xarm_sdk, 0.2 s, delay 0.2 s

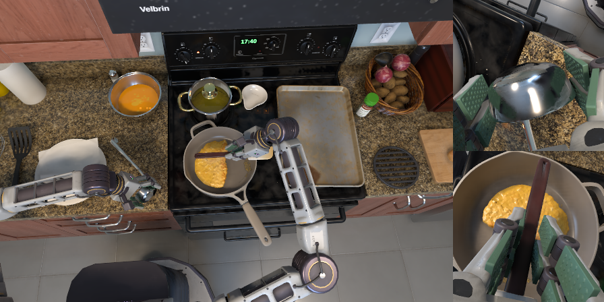R 556 -400 176, 6 57 -82, 100 -8 2, 18. L 454 -85 90, 4 -43 -90, -62 69 -36, 82. Camera 148 -328 1179, 38 -4 -92, -7 -100 2
right.set_servo_cartesian([555.6, -399.6, 176.3, 178.6, -35.2, 86.1])
right.set_gripper_position(139)
left.set_servo_cartesian([454.5, -84.9, 90.2, -158.3, -14.0, -143.6])
left.set_gripper_position(625)

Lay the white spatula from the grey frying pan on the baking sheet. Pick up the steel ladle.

right.set_servo_cartesian([582.3, -508.3, 188.0, 176.7, -38.8, 64.4])
right.set_gripper_position(0)
left.set_servo_cartesian([509.8, -69.3, 101.0, -169.2, -13.5, -110.4])
left.set_gripper_position(550)
